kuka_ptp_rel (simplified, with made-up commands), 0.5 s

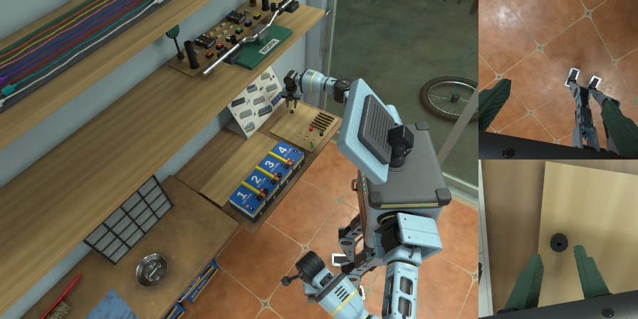R joints 69 73 -64 49 85 -84 -103, 380 -721 73, 1 1 -100, -98 22 -1, 36. L joints 115 81 -94 126 100 -99 -126, 312 381 229, 0 0 -100, 15 -99 0, 104. Torso joints 519. Base. Camera 357 728 1474, 17 -59 -79, -98 -10 -14

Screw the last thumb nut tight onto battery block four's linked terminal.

R: PTP_REL {A1 -4.08, A2 -2.76, A3 0.20, A4 -4.15, A5 1.12, A6 4.15, A7 -18.02}
